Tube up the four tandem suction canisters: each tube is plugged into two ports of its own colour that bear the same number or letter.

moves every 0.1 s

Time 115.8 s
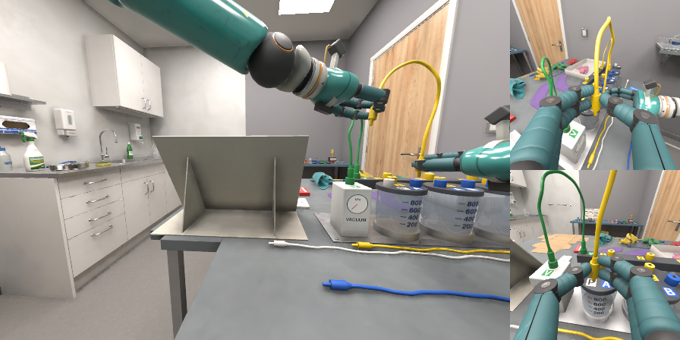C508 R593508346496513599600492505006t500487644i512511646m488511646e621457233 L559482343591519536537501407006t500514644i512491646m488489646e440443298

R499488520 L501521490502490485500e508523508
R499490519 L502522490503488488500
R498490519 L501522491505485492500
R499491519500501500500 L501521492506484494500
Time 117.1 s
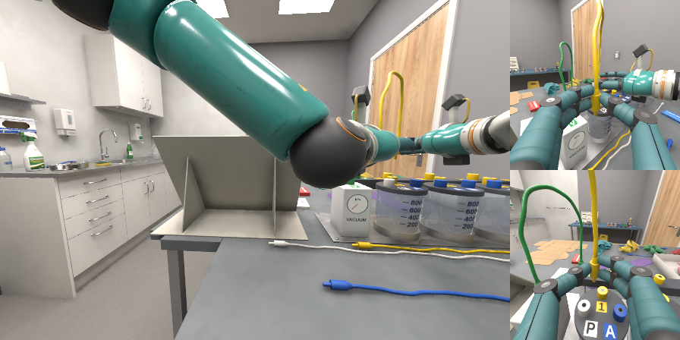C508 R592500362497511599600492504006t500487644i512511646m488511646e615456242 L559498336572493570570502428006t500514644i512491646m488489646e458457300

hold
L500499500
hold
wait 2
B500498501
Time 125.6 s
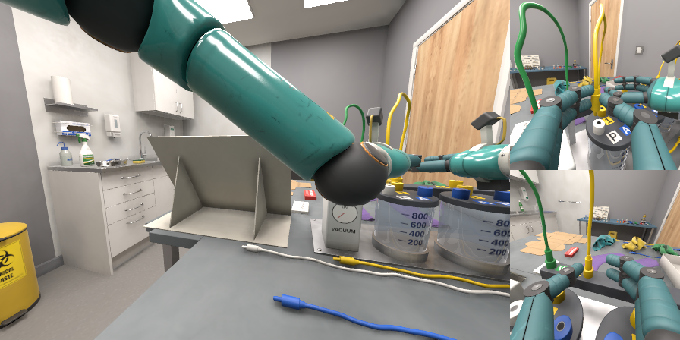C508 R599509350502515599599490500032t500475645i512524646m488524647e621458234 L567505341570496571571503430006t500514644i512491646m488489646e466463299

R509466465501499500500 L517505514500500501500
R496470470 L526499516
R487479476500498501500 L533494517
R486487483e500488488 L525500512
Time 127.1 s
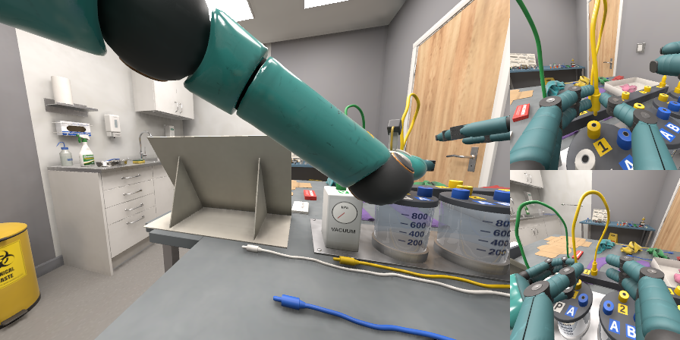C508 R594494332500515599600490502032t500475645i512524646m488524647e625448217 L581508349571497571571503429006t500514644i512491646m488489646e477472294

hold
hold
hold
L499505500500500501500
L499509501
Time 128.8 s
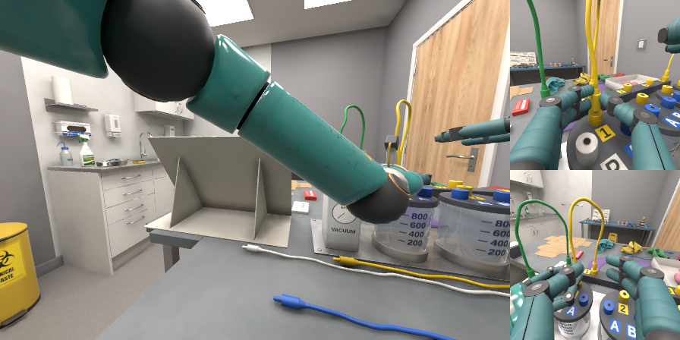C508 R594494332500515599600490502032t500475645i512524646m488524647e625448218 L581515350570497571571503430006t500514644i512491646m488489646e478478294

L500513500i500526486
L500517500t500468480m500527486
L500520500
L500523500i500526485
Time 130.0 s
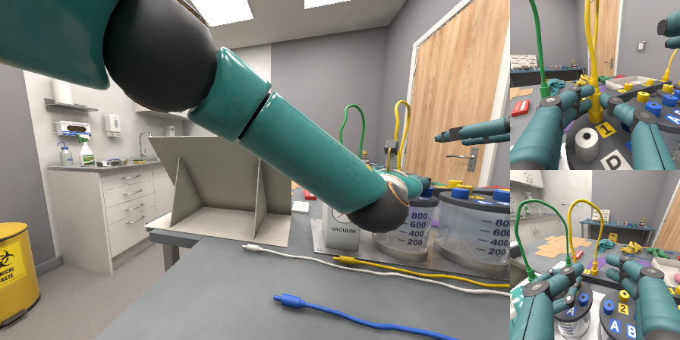C508 R594494333500515599600490502032t500475645i512524646m488524647e625448218 L581516350570494571571504430006t500513644i512492646m488490646e479480293

L501504503499500501500
L501506502498500501500
L501509502497500502500
L501512502497500503500
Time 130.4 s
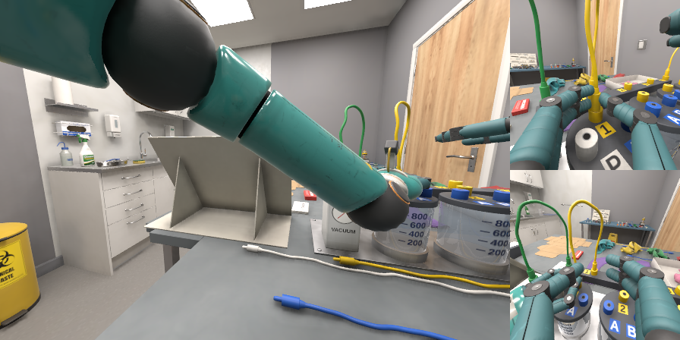C508 R594494332500515599600490501032t500475645i512524646m488524647e625448218 L581517350570496571571504430006t500513644i512492646m488490646e479480293

L501513502
hold
L501513502497501502500
hold
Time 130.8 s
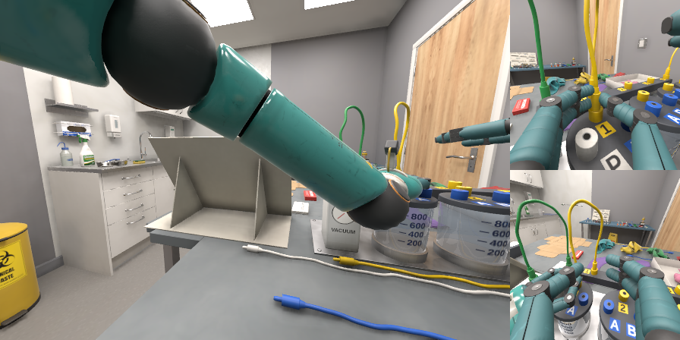C508 R595495332500515599600490501032t500475645i512524646m488524647e625448218 L581517350570497571571504430006t500514644i512491646m488490646e479479293

hold
L501509502
L501506502
L501505502
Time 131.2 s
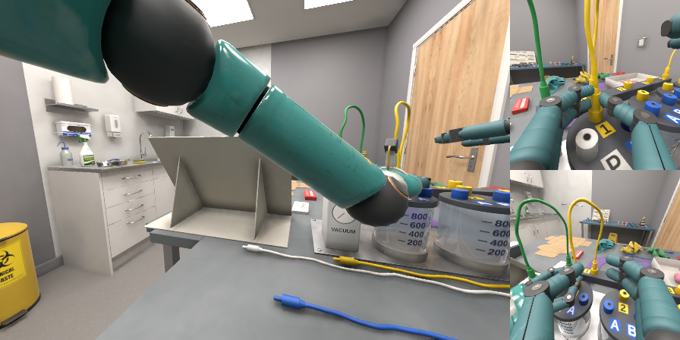C508 R594495333500515599600490502032t500475645i512524646m488524647e625448218 L581516350571498571571504429006t500513644i512492646m488490646e479478294

L501505502499500501500
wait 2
Li500525486m500526486
Lt500477487i500517491m500518491
Lt500495497i500499498m500501498
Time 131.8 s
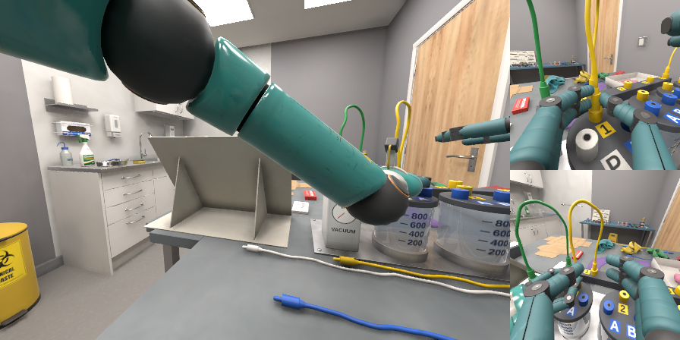C508 R594494332500515599600490501032t500475645i512524646m488524647e625448218 L581516350571499571571504429006t500514644i512491646m488489646e478478294

Lt500509502i500487501m500489501
Lt500512502i500485501m500487501
Lt500512502i500485502m500487501
Lt500506500i500493500m500494500
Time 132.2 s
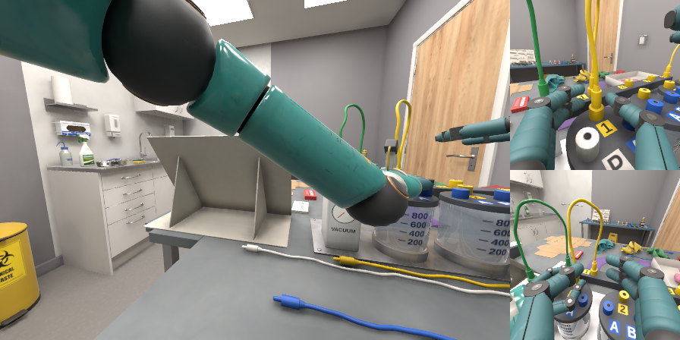C508 R594494332500515599600490502032t500475645i512524646m488524647e625448218 L581517350571499571571504429032t500525646i512476647m488476647e478478293

Lt500501500i500499500m500499500
L500501499
R497503501498501503500 L498501498t500499500
R494504500497502506500 L495501495
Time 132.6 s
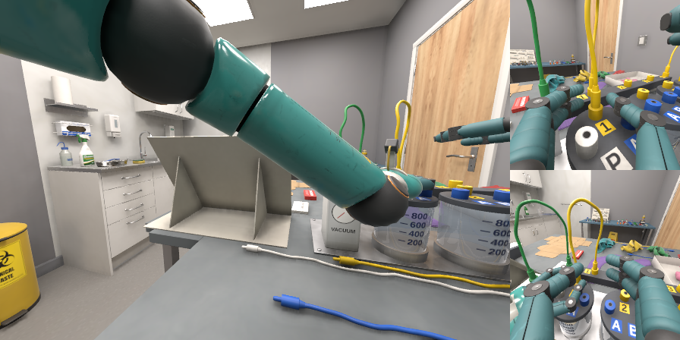C508 R594495333500516599600493501032t500475645i512524646m488524647e625448218 L581517349571499571571504429031t500525645i512476646m488476647e478478293

R488505500495504511500 L489499491
R482507500492506515500 L485497486
R477509500489509518500 L477492483497502501500
R474511500486511520500 L470489481494504502500
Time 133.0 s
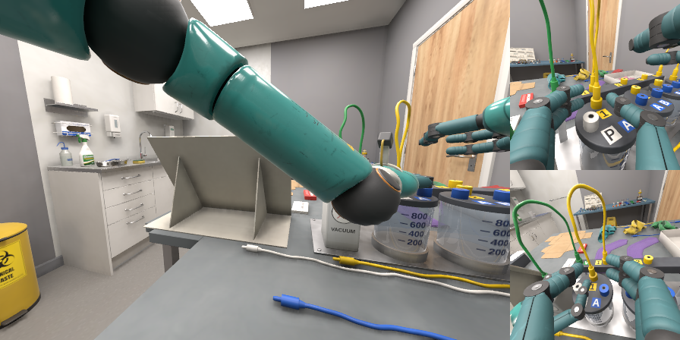C508 R586498332506530595598517489032t500475645i512524646m488524647e622445223 L572514343572502569569502428031t500525645i512476646m488476647e471472297

R472511500485512520500 L462485480492505503500
R472512500484513518500 L456485478490506504500
R472512500484513516500 L449491481488506504500
R473511501484514514500 L444501486488505504500
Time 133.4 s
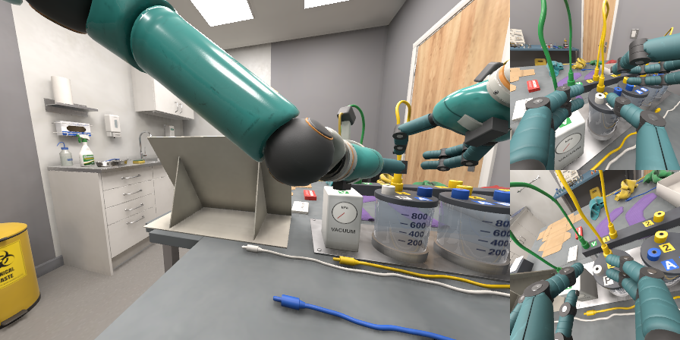C508 R573503332512553584586536465032t500475645i512524646m488524647e613437234 L552510334577516562563495423031t500525645i512476646m488476647e451457301

R473511501483515513500 L442513492490503503500
R473510500483515513500 L442522497493501502500
R472511499484516512500 L442527498497499502500
R471512498484516512500 L444526496500499502500
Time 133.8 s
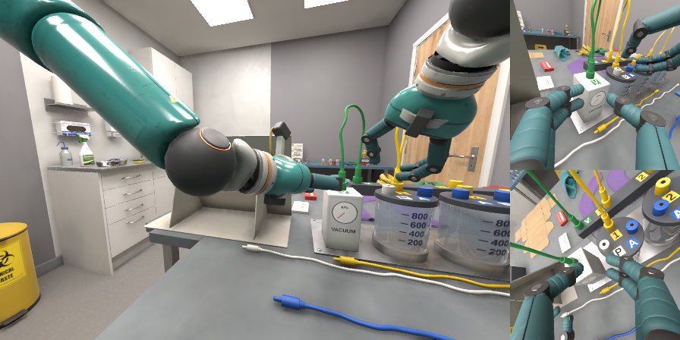C508 R561508332517574565568539438032t500475645i512524646m488524647e600431245 L527519331577523560563491423031t500525645i512476646m488476647e428456302

R468512496484516512500 L444526495503499501500e459515495
R467513495484517512500 L445526494506498501500e460517493
R468513496485518512500 L451522494506498501500e465518492
R469513498486519511500 L460518496505499501500
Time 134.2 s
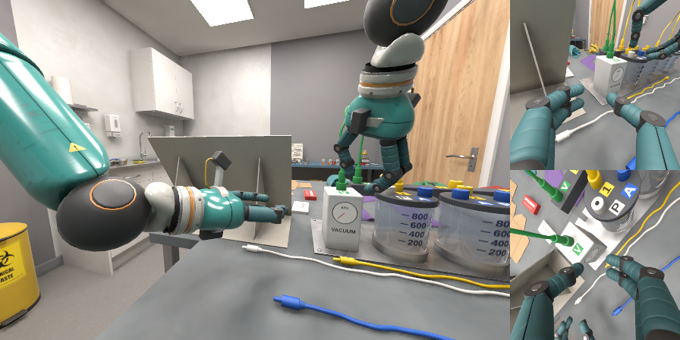C508 R547514329516589542541533415032t500475645i512524646m488524647e588432255 L504529329575520563565498424031t500525645i512476646m488476647e411463299

R471514501486520510500 L474514497503499500500
R473513503487521510500e472515521 L485507499502499500500
R475513505487522510500e473518520 L493504499
R477513507488523510500e475522519 L498501500
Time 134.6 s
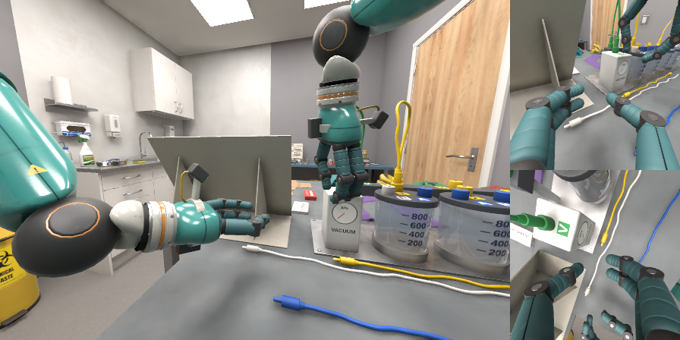C508 R535520330511598518507517402032t500475645i512524646m488524647e576439264 L498532328574518564566500424031t500525645i512476646m488476647e405466297

R480516508488522510500e477526518
R482517508489521509500
R486526506492517507500
R490534504494511505500
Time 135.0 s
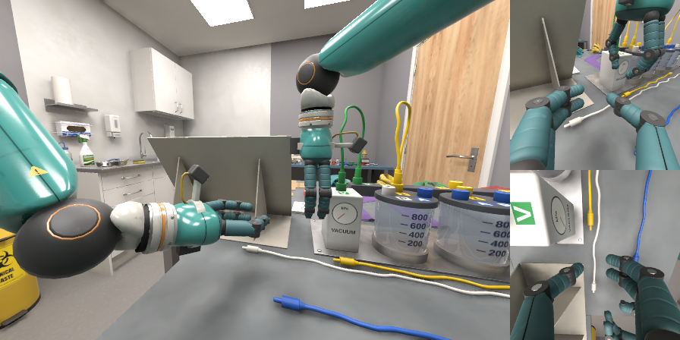C508 R527530333502600501478501403032t500475645i512524646m488524647e567452271 L498532329574518564566500425031t500525645i512476646m488476647e405467297

R495534503497506503500 L500500500
R499531501e497516504
R500522500
R500513500
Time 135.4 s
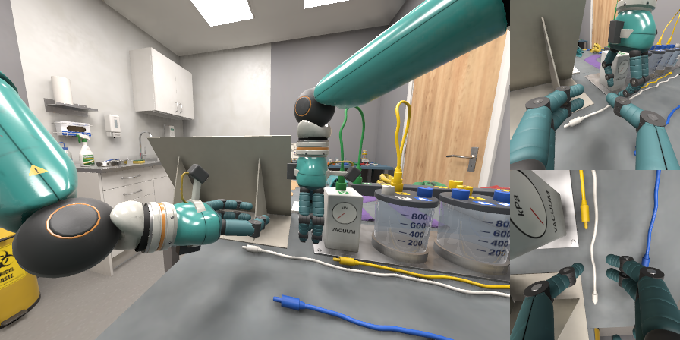C508 R526541333500600499474499403032t500475645i512524646m488524647e565460274 L498532328574518564566500425031t500525645i512476646m488476647e405467297

R500506500
hold
hold
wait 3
R501500499
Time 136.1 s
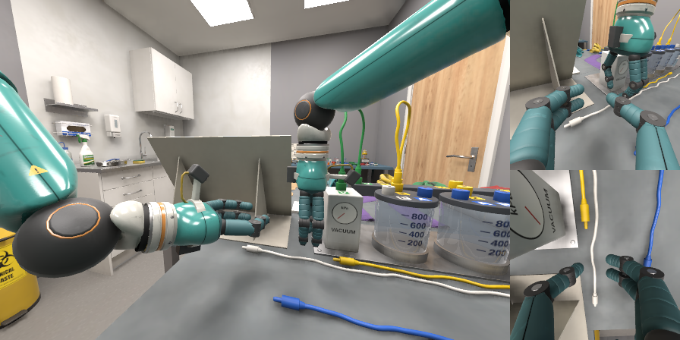C508 R526542333500600499474499403032t500475645i512524646m488524647e565461274 L498532329574518564566500425031t500525645i512476646m488476647e405467297

hold
hold
hold
R500503501
R500508501
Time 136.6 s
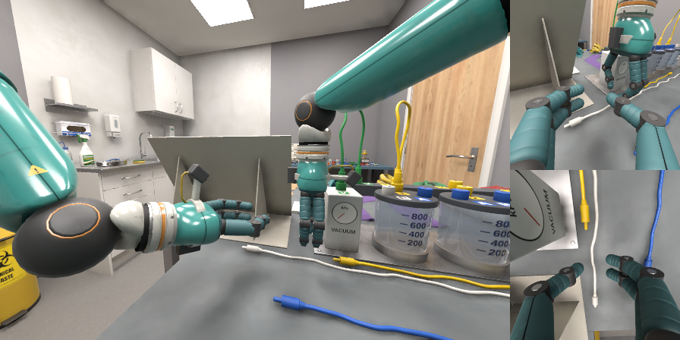C508 R526543333500600500474500403032t500475645i512524646m488524647e565461274 L498532329574518564566500425031t500525645i512476646m488476647e405467297

R501516502
R501521503
R500521503
R500519501
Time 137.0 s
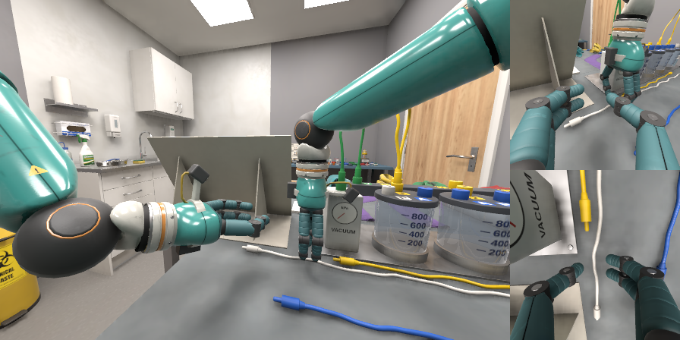C508 R527552334500600499474499403032t500475645i512524646m488524647e564467275 L498532328574518564566500425031t500525645i512476646m488476647e405467297

R500515500
R501513500t500504500i500496500m500496500
R500510501m500495500
R500509500t500504500i500496500e497503501
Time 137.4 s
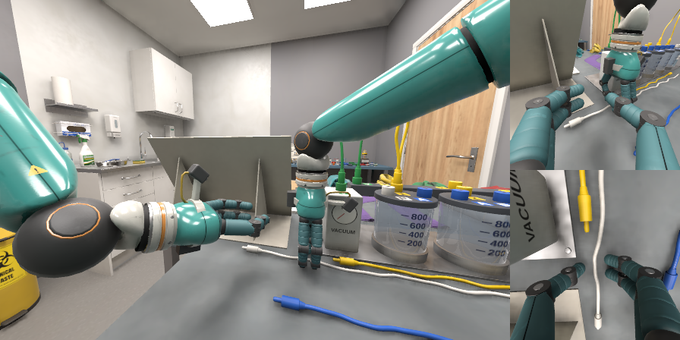C508 R527555335500600500474500403027t500477645i512521646m488522646e563471275 L498532329574518565566500425031t500525645i512476646m488476647e405467297

R500510499t500507498i500495499m500494499
Rt500515495i500489497m500488497
Rt500520492i500484495m500483495
Rt500516494m500486496
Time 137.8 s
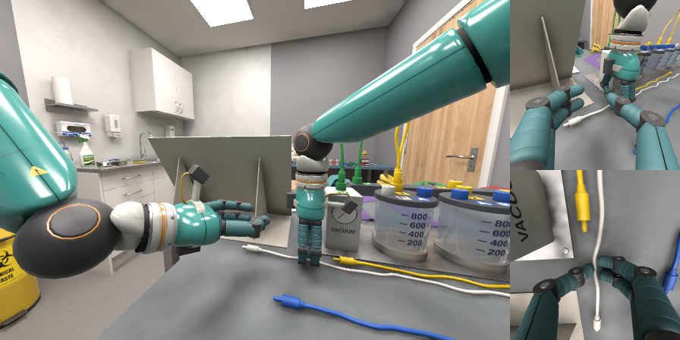C508 R527556334499600499474499403000t500493640i512509642m488509642e563470275 L498532329574518564566500424031t500525645i512476646m488476647e405467297

Rt500510496i500490497m500490497
Rt500508497m500492499
Rt500508497i500492499
Ri500492498m500492498
